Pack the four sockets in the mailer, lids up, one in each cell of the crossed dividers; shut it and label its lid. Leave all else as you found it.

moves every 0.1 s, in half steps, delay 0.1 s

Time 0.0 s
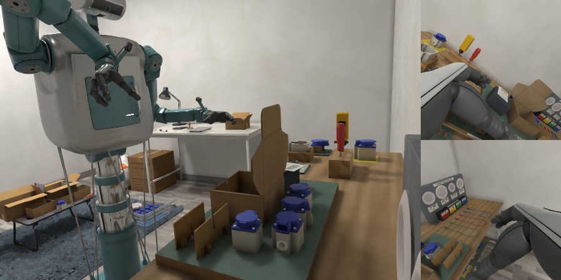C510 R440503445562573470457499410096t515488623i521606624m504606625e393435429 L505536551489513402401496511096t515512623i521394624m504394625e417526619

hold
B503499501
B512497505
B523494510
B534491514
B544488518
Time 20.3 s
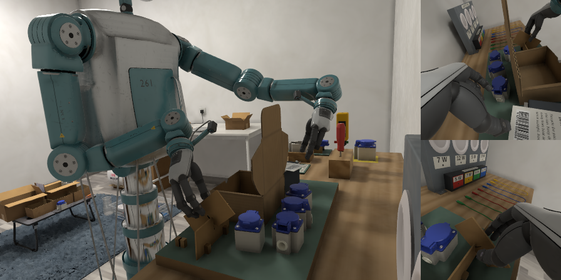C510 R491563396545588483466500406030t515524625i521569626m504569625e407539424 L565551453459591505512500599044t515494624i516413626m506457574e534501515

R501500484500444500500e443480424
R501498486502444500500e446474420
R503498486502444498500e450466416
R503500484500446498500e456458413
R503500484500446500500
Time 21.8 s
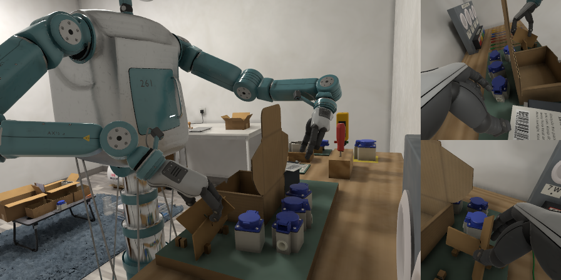C510 R493563389527587541583500445034t520521625i521569626m504569625e389508368 L565551453459591505512500599044t515494624i516413626m506457574e534501515

Rt492507499
Rt491507498i500501500m500501500
R498500496500508500500t490507498
R498500498502516500500t489507498
R496500500502522498500t490507498
R496500500502524498500t491506498e488522525
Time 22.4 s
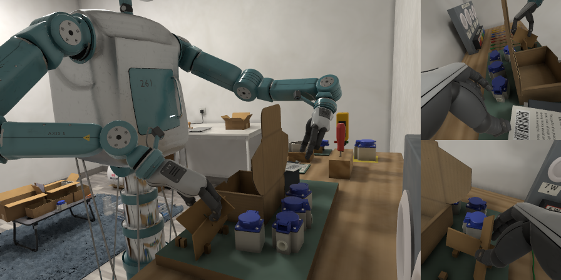C510 R493562389530587540580500440032t517523624i521570626m504570625e388509370 L565551453459591505512500599044t515494624i516413626m506457574e534501515

R496500502502524498500
R498500504502526498500i501500499
R498500506502526498500t497503499
R495500508502528498500t500502500
R495500510502530496500t501500500
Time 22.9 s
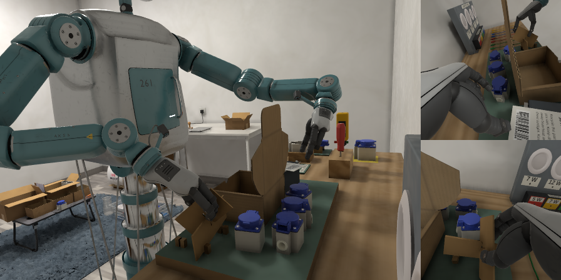C510 R492562390540585534564501423028t509527623i521570625m504570625e385517379 L565551453459591505512500599044t515494624i516413626m506457574e534501515

R495498510502532496500t504498501i500499501
R495498510500532496500t505496501
R495500512501534492500t505496501e499536566
R491504513499540486500e494536586
R487508517499546480500e490534608
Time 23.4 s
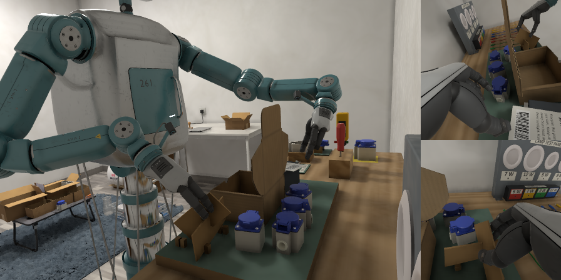C510 R491561392552583521538500408030t514525624i522570626m504570625e384527395 L565551453459591505512500599044t515494624i516413626m506457574e534501515

R485510519498548478500e491528620
R487512519496546478500e497520620
R487512517496546476500e505512603
R487512517496546476500e513508569
R487512519496546476500e521508542
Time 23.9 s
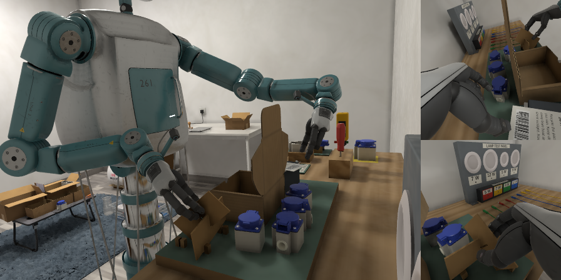C510 R488564396571570493495495400031t515524624i522569626m504570625e382533424 L565551453459591505512500599044t515494624i516413626m506457574e534501515

R489510519498546476500e530510526
R491510517498546476500e538510529
R493510514498544478500e541508539
R499512508497532484500
R506510500499520490500
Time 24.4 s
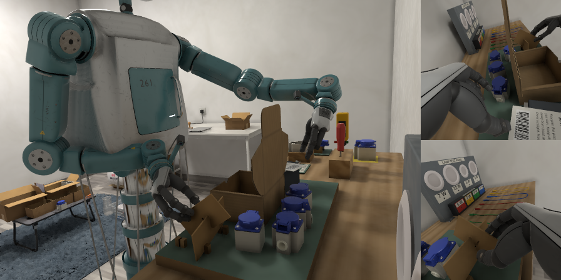C510 R485566399575553460453499412031t515524624i522569626m504570625e390536435 L565551453459591505512500599044t515494624i516413626m506457574e534501515

R504506498
hold
R500502500500500500500
hold
hold
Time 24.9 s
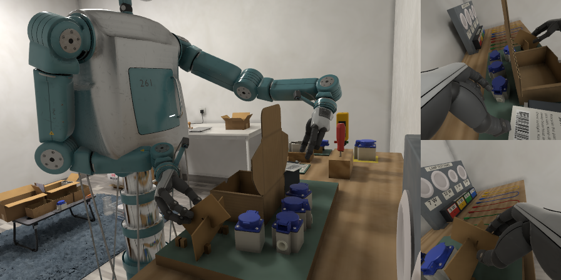C510 R486567399573549453446500416031t515524624i522569626m504570625e394536438 L565551453459591505512500599044t515494624i516413626m506457574e534501515

R494500494506494496500t500502501i500496500m500497500
R487500487515488491500t500504501i500494500m500495500
R485500483517486491500i500494500m500495500
R487500485515488491500t500506500i500494500m500495500
R493500491508492495500t500506500i500494500m500495500
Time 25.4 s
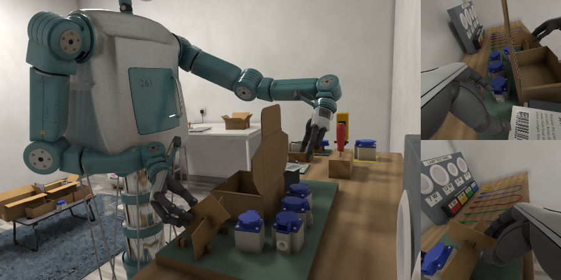C510 R484567397578549462452510413024t515527625i522564626m504566625e388535434 L565551453459591505512500599044t515494624i516413626m506457574e534501515

Rt500506500i500494500m500495500
Rt500506500i500493500m500495500
Rt500506500i500493500m500495500
Rt500506500i500493500m500495500
Rt500506499m500495499
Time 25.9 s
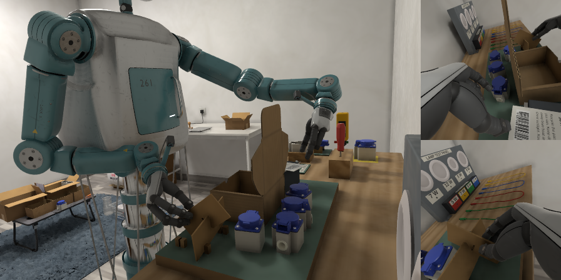C510 R483567396581548466455514412007t515535625i522555626m504559626e385534431 L565551453459591505512500599044t515494624i516413626m506457574e534501515

Rt500506499m500495500
Rt500501499m500495500
Rt500505499i499494498m500500499
R500498500t501512496i498489496m500499498
R500496500502500504500t502520493i498486495m500497498
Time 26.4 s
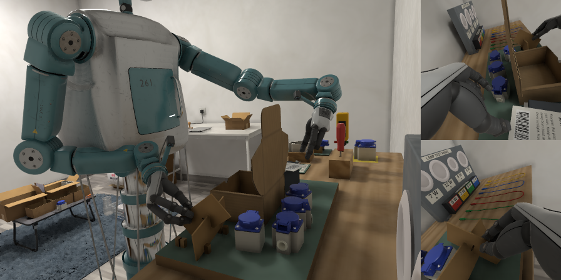C510 R483567396581548466455514412000t515537625i522552626m504553626e385534431 L565551453459591505512500599044t515494624i516413626m506457574e534501515

R502494498505500510500t502521492i498486494m500495498
R504488494509498517500i499486494
R507482492513496521500e517508481
R509482493514496525500e531512462
R513484491516496529500i497488495e543514457
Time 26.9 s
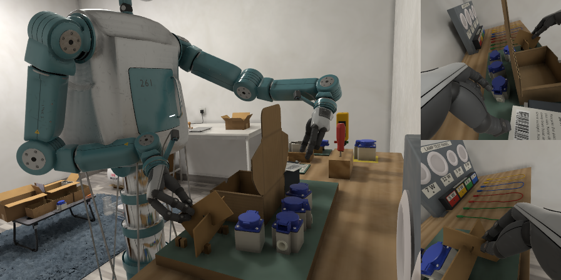C510 R484565395575559471454515412000t514539625i522550626m504554625e387535430 L565551453459591505512500599044t515494624i516413626m506457574e534501515

R515484491516496531500e553514460
R515484491516494531500e556512472
R515486491516494529500e559510486
R515488491516496527500e561508490
R515490491514496525500
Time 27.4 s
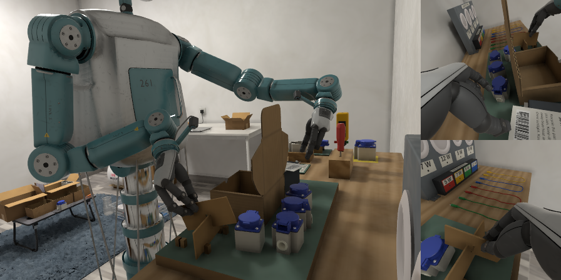C510 R487562393556581484454515412000t514539625i519551626m504554625e401539422 L565551453459591505512500599044t515494624i516413626m506457574e534501515

R513492493511498521500
R508494495509498517500
R506496496507498513500
R504498496
hold
